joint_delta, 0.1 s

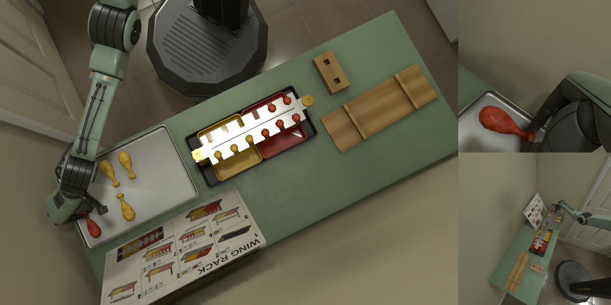R joints -17 47 37 -22 -55 53, 840 193 867, 4 14 -99, 91 -42 -2, 5, tips 19 38 148, 21 71 150, 8 52 86, -13 49 76. Torso joints 695. Base. Camera 564 535 2028, -9 -8 -99, -56 83 -1

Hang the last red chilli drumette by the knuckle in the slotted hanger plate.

R500490556511458480495t502518495i503482494m500500496r500500497 B500500500
